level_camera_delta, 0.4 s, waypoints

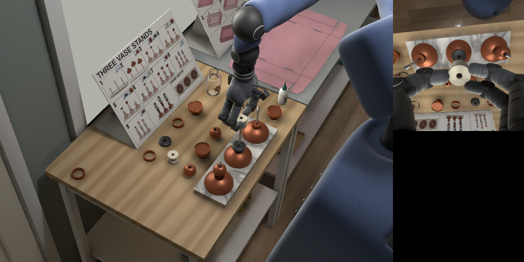R 143 1198 1129, 2 100 -2, -65 0 -76, 26, tips 0 -26 158, 15 24 160, -15 21 159. Base. Camera 1399, 0 74 67, 100 -1 0

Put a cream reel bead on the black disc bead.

R501541499500500500486t500506498i500494498m500497498 B500500500
